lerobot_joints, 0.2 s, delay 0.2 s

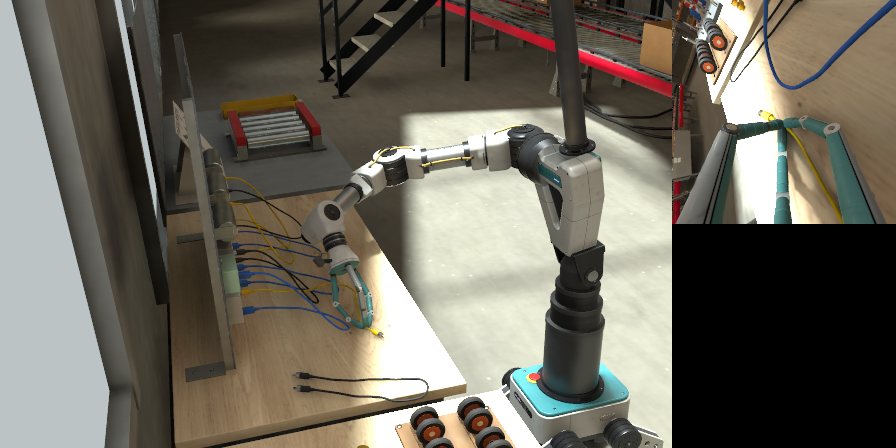R joints 93 25 -94 67 -48 59 -74, 656 122 11, -12 73 -68, 11 -67 -74, 0, tips 0 -6 200, 6 1 200, -6 0 201. Torso joints 210. Base. Camera 1006 1560 986, -18 -88 -43, -97 23 -7
{"j1.pos": 92.7, "j2.pos": 25.4, "j3.pos": -94.0, "j4.pos": 67.3, "j5.pos": -48.2, "j6.pos": 59.4, "j7.pos": -73.8, "grip.pos": 0, "thumb_x.pos": 0.0, "thumb_y.pos": -6.3, "thumb_z.pos": 199.7, "index_x.pos": 5.9, "index_y.pos": 1.0, "index_z.pos": 200.0, "middle_x.pos": -6.2, "middle_y.pos": 0.3, "middle_z.pos": 200.6, "t1.pos": 210.3, "forward.pos": 0.0, "left.pos": 0.0, "turn_left.pos": 0.0}

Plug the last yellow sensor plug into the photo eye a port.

{"j1.pos": 92.5, "j2.pos": 25.3, "j3.pos": -93.9, "j4.pos": 66.9, "j5.pos": -48.1, "j6.pos": 59.5, "j7.pos": -74.1, "grip.pos": 0, "thumb_x.pos": 0.0, "thumb_y.pos": -0.4, "thumb_z.pos": 197.6, "index_x.pos": -3.0, "index_y.pos": -2.0, "index_z.pos": 196.8, "middle_x.pos": 4.3, "middle_y.pos": -2.3, "middle_z.pos": 197.1, "t1.pos": 210.1, "forward.pos": 0.0, "left.pos": 0.0, "turn_left.pos": 0.0}
